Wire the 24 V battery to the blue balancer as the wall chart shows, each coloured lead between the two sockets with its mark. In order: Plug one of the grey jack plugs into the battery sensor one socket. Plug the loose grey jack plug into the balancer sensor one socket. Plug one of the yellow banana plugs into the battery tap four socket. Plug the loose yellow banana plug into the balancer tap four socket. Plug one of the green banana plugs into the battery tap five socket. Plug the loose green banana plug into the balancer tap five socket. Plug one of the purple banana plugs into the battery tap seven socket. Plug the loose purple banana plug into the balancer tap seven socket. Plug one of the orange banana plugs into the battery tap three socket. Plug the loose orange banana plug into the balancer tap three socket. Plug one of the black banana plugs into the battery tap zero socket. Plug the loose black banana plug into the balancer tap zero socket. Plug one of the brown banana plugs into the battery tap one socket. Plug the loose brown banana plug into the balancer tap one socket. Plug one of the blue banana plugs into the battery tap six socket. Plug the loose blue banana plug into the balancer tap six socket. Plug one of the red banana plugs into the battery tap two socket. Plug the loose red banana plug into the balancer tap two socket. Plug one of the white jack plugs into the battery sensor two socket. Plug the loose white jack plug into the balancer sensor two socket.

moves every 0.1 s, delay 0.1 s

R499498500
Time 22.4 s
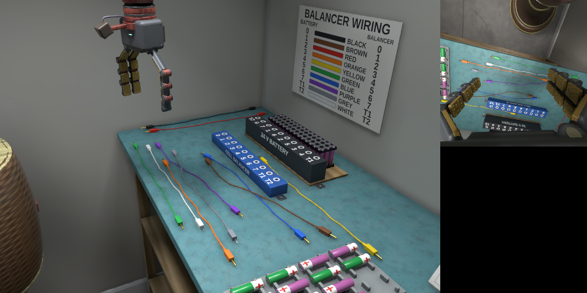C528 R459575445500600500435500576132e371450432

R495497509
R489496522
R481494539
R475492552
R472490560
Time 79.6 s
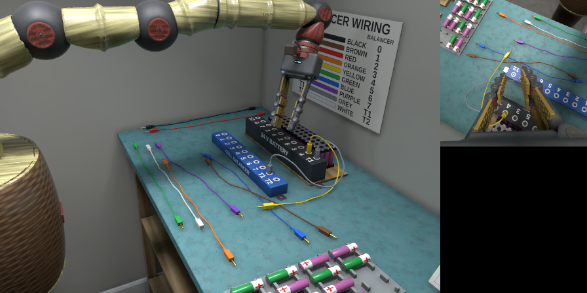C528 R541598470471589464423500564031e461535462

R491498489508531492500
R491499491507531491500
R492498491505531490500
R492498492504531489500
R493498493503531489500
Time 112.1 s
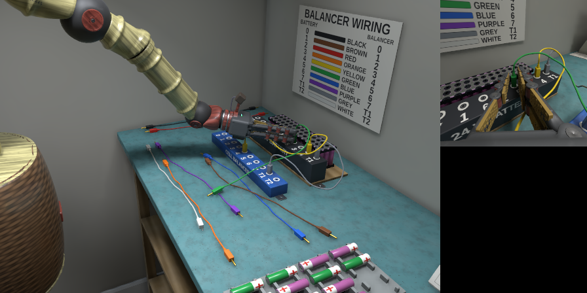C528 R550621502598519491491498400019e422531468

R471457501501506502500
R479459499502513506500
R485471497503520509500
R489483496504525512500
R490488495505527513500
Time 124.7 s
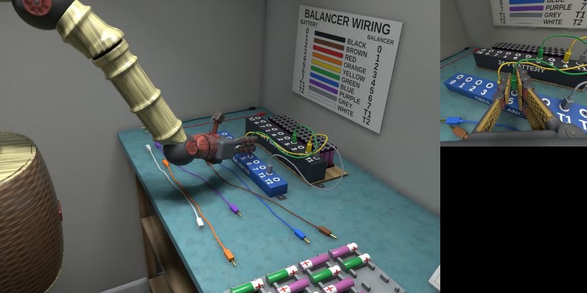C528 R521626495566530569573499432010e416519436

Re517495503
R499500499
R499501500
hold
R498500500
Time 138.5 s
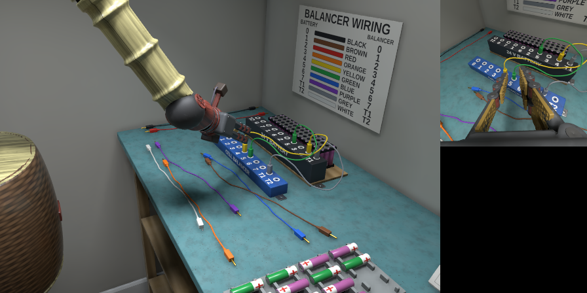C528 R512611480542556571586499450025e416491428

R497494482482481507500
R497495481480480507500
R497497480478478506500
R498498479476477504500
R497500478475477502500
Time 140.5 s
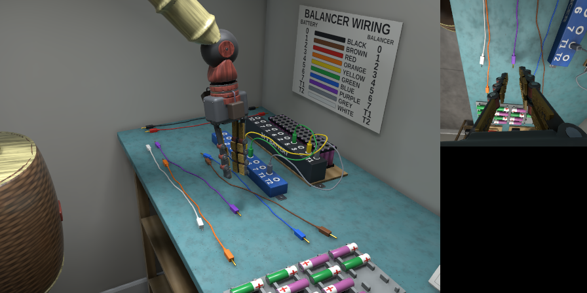C528 R507615441511598485582500558025e420478437

R499499500
hold
hold
hold
R498513502500502500500
R497530504500504500500
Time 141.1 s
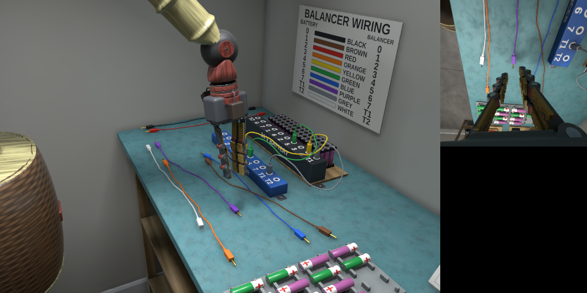C528 R507615441511598485582500557025e420478437

R496548506500506501500
R498553506500508500500
R497545504
R498528501
R498512500
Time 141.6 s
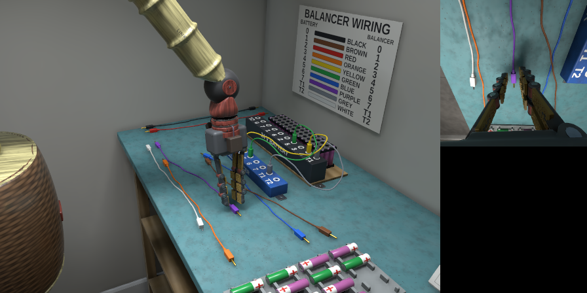C528 R506638444508598483587501549025e430491441

R498506499501500499475
R499502500
R499501500500500500500
hold
hold
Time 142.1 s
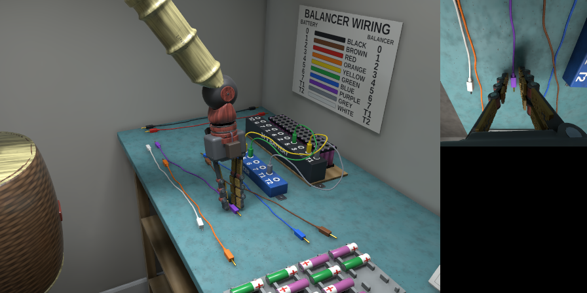C528 R506641444509598484587499549017e431493441

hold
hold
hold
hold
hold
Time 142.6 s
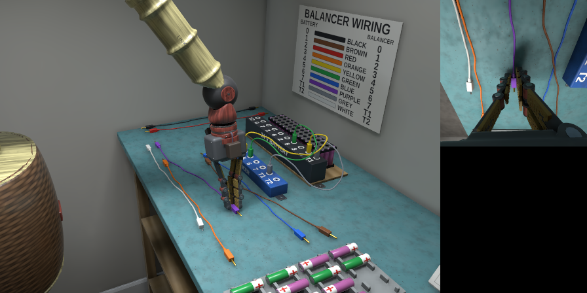C528 R506641444509598484587500549011e431493441

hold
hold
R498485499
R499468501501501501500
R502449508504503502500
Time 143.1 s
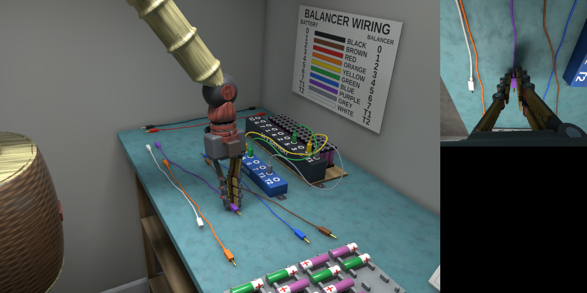C528 R506638444509598484587500549011e431492441

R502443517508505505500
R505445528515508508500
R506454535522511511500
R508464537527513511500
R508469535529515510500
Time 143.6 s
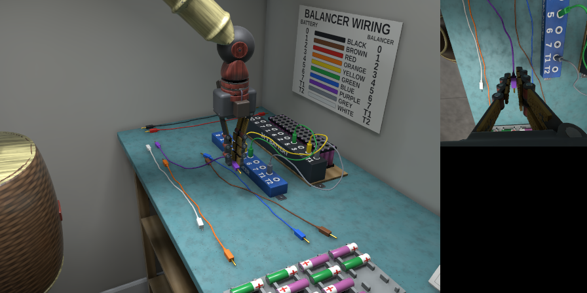C528 R508613456497600507593500537011e426481438

R507471533530516508500
R506473533530517507500
R507475534530517505500
R508478535530517503500
R509481535531517501500
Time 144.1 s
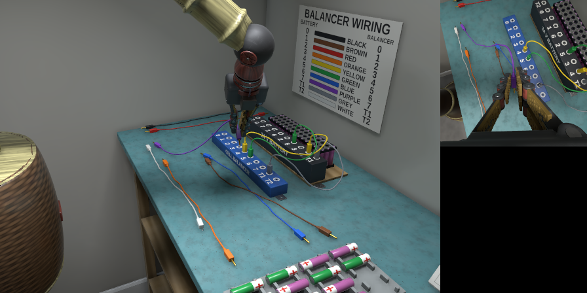C528 R512601473494583555600501509010e429482430

R511483536531518499500
R512486535530518497500
R513489535529517496500
R513492536527517494500
R515494538525518493500
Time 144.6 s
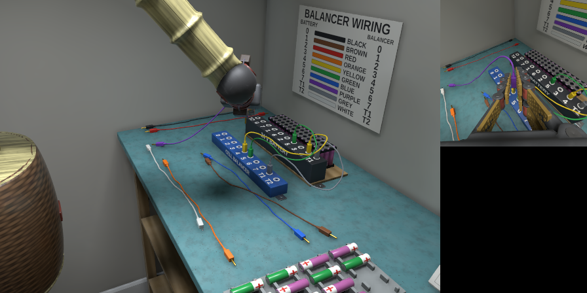C528 R518594491518546587598500480010e430488428

R517495541521520493500
R519496544516521493500
R522496549509522495500
R523497553504522497500
R524507555502520499500
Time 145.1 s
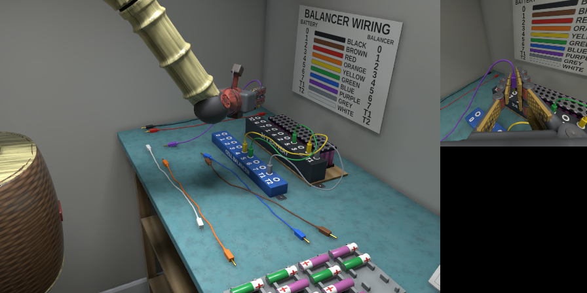C528 R529593513551519584585500448010e429497439

R522522550501516500500
R516538534500511500500
R509544516500507500500
R503536504
R500521500
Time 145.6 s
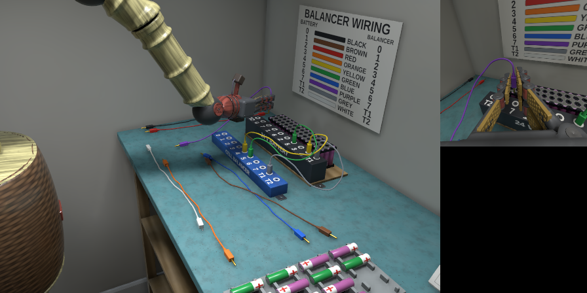C528 R538610532567518572573500431010e432513457

R499509499
R498506499
hold
R500501500
hold
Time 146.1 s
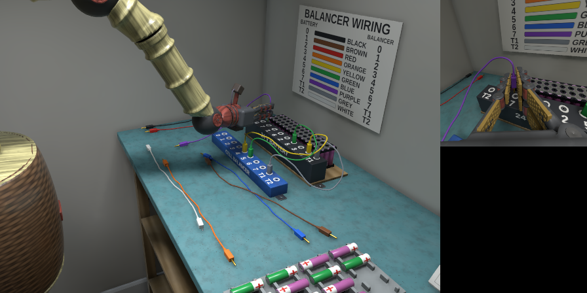C528 R537614532568518572573500431010e433516458

hold
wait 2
R500498498
R500497497
hold
hold
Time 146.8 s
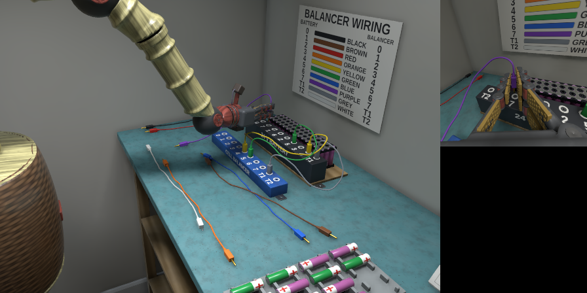C528 R538614532568518572573500431010e434516458

hold
hold
R499499498
R498500497
R498502497
R499503498
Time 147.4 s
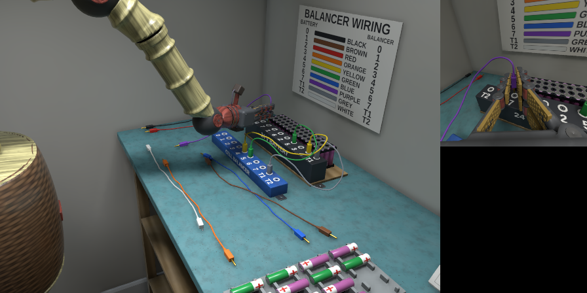C528 R537614531568518572573500431010e434516457

R500504499
R500504499
R499504499
R499504499
R499504499
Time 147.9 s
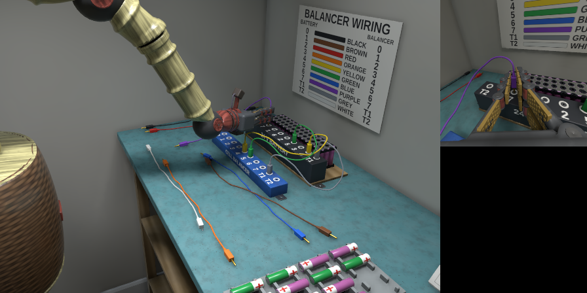C528 R538617531568518572573500431010e435518458

R499506499499500500500
R498508498
R498510498
R498508498
R498506498
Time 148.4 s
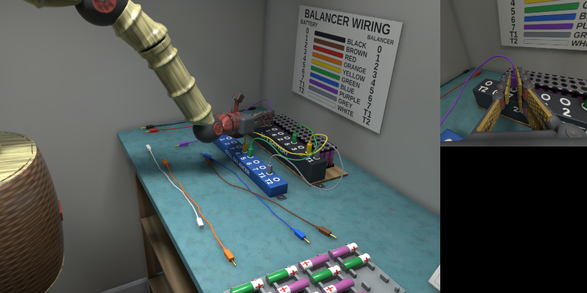C528 R538620531568518572573499431010e436521458

R498507498
R497509498
R497510497
R497512497
R497513497
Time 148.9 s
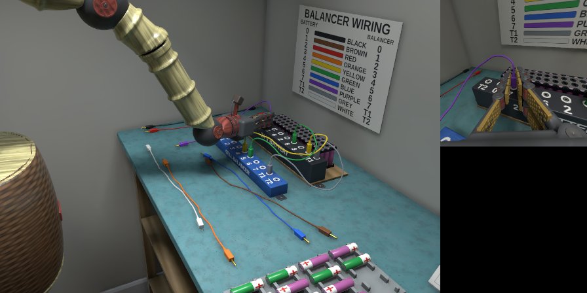C528 R538622531568517572573499431010e436523459

R497513497
R497515497
R497518497
R501499500500500500500
hold
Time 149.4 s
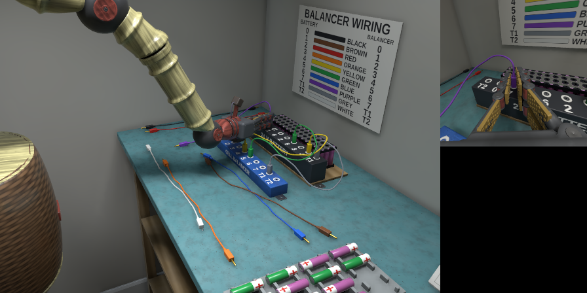C528 R538622531568515572573499432010e437525459

hold
R500499499
hold
hold
R499497499
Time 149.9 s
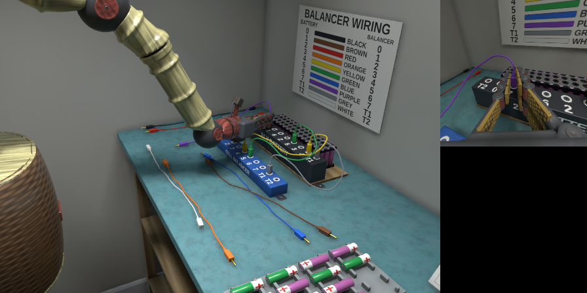C528 R538622531567515572573499432010e437524458

hold
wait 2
R499498498500500500510
R499498498500500500508
hold
hold
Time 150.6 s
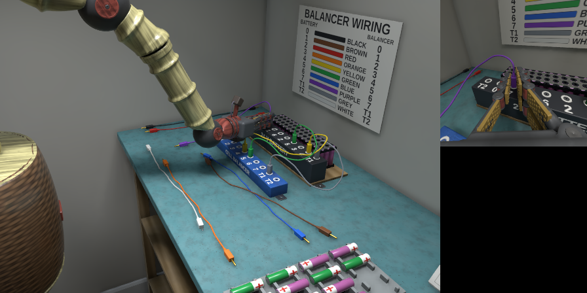C528 R538622531568516572573499432011e436523458

R499498499
hold
R499498499
R493493492500500501500
R486486483500500503521
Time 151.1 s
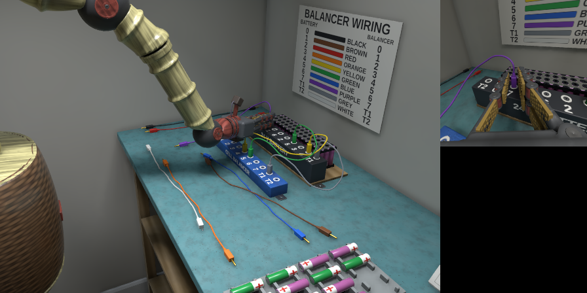C528 R537622531568516572573499432019e436523458

R481471478498498503500
R481459479497494503500
R486460484495487504500
R489472490493481505500
R492484494491478506500
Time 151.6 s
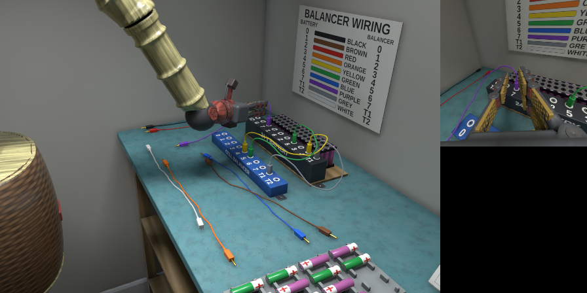C528 R529607523558524578580500440026e431506450

R493489496490477506500
R492490497489476505500
R491490498489475504500
R490492499488473502500
R490493499487471501500
